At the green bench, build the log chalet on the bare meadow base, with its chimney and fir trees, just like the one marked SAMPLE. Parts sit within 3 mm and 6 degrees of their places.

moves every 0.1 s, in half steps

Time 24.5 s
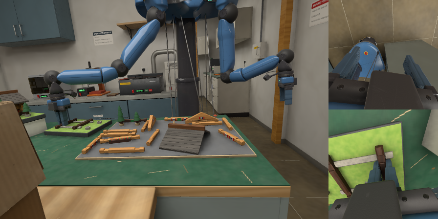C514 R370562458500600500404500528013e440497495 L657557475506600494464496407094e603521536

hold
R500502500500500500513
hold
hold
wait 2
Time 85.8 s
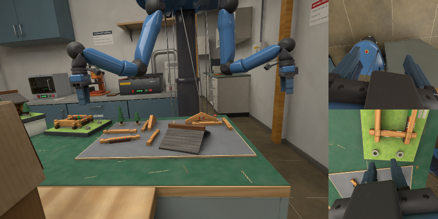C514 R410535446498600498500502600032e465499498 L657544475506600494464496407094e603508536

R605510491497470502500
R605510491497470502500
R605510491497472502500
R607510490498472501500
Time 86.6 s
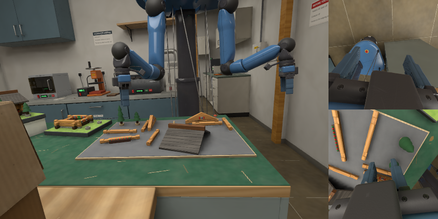C514 R457539441497600495457503590032e489507512 L657544475506600494464496407094e603508536

R608510491501470497500
R606510492503470498500
R606510492503472498500
R608510491503472498500
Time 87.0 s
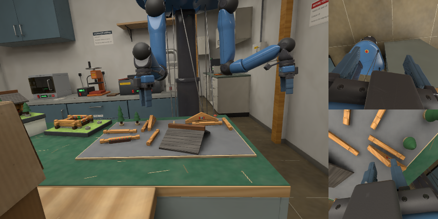C514 R481542440498600497438502578032e493508517 L657544475506600494464496407094e603508536

R607508490503472498500
R607508490503470498500
R607510490503470498500
R607510490503472498500
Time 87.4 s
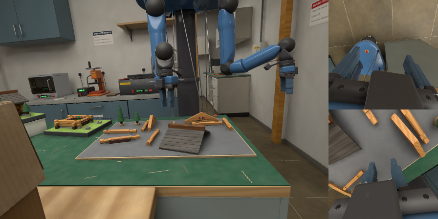C514 R502543438499600499423500564032e496507515 L657544475506600494464496407094e603508536

R607508490502472499500
R607508490501470497500
R607510490501470497500
R609508489499472498500
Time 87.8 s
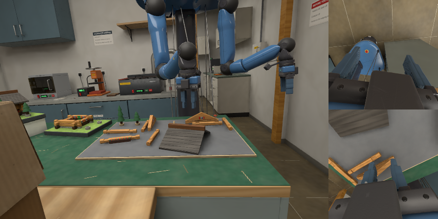C514 R529546436499600500410500543032e500506509 L657544475506600494464496407094e603508536

R609508489499472498500
R609510489499472498500
R606514488502472499500
R602518490502472499500
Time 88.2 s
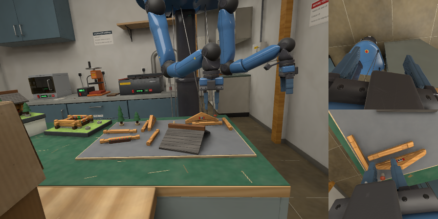C514 R552549433499600500403499523032e509504501 L657544475506600494464496407094e603508536

R586524491499476498500
R567528491499482498500
R539524494499490498500
R517518497499496498500
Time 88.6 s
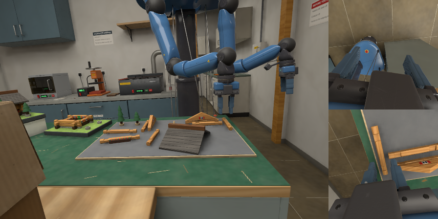C514 R564554432500600500401500511032e516501496 L657544475506600494464496407094e603508536

R506510499
hold
hold
hold
R500508488
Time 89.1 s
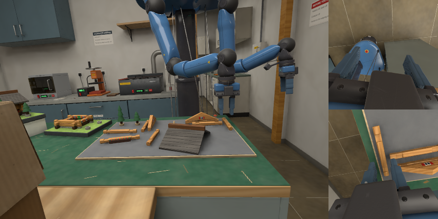C514 R565555432500600499401500511032e516501496 L657544475506600494464496407094e603508536

R497516476500498500500
R497524469
R497532469
R499534479
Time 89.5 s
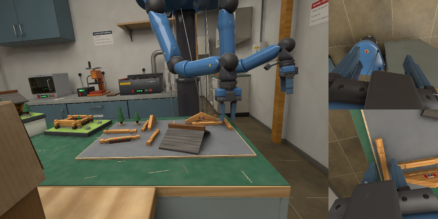C514 R564561426500600500400500510032e518498491 L657544475506600494464496407094e603508536

R499530491500500500486
R499518498
R500510500
hold
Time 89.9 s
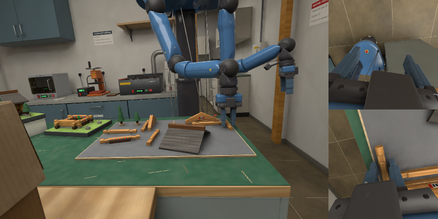C514 R564565425500600500400500510019e519498490 L657544475506600494464496407094e603508536

R500502500
R500500500500500500482
hold
hold
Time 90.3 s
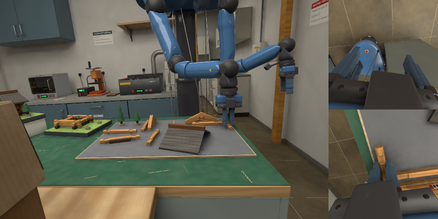C514 R564566425500600500400500510013e519498490 L657544475506600494464496407094e603508536

hold
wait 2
R498486501
R497468499
R486448497
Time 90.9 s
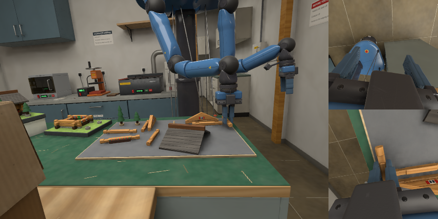C514 R564562425500600500400500510013e518498490 L657544475506600494464496407094e603508536

R472434494
R448434485500502500500
R423442480
R405462477503504501500
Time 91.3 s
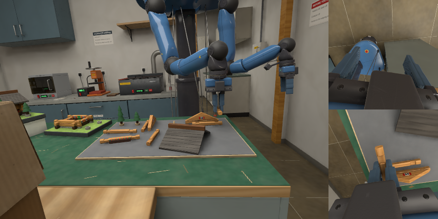C514 R550547421501600499401501511013e513500491 L657544475506600494464496407094e603508536

R398480477
R395490479500502500500
R392498483498504501500
R392500485
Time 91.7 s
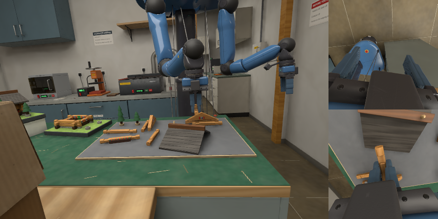C514 R527546417501600500401501514013e505501492 L657544475506600494464496407094e603508536

R392500490499504503500
R393498491
R393498494501502502500
R391500500500504500500
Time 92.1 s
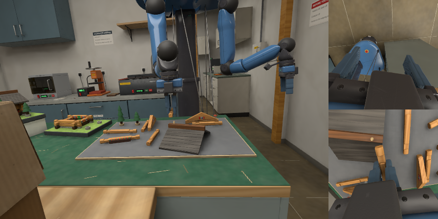C514 R503545415501600500401501516013e498502493 L657544475506600494464496407094e603508536

R392500501500504500500
R393500506501504502500
R392498509
R393498513498502501500
